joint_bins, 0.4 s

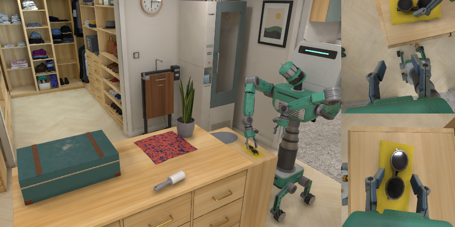R joints 120 -9 25 90 -140 16 85, 537 38 371, 14 52 -85, 97 -26 0, 63. L joints 133 24 53 132 -82 -55 96, 375 137 487, 21 0 -98, 0 -100 0, 62. Torso joints 241. Base. Camera 2014 1304 1465, -46 -80 -40, -87 50 0

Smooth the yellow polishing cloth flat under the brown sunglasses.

161 133 123 148 135 144 129 138 128 128 128 128 128 128 128 136 128 128 128 128
